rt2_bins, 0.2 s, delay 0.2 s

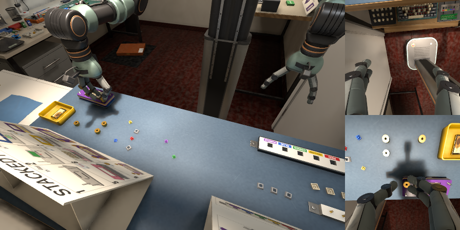R 426 -344 74, 0 0 -100, 4 -100 0, 21, tips 0 -19 146, 12 18 146, -12 18 146. L 173 263 62, -1 -1 -100, -13 -99 1, 126, tips 0 75 145, 12 -74 147, -12 -74 147. Base. Camera 749 74 471, -61 -27 -75, -37 93 -3

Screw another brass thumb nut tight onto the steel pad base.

0 135 132 128 128 128 206 213 128 128 128 128 128 128 128 128 128 128 128 128 128 128 128 0 128 128 128 128 128 128 128 128 128 128 128 128
